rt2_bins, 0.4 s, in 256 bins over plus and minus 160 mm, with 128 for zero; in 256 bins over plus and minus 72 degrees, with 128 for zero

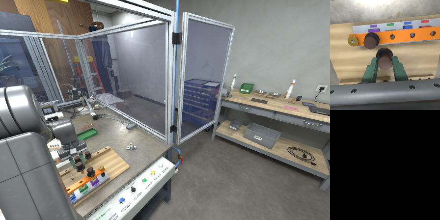R 547 -115 174, 0 0 -100, -1 100 0, 29. Base. Camera -106 -69 707, 61 -67 -42, -74 -67 0

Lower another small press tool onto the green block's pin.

0 107 144 123 128 128 128 211 128 128 128
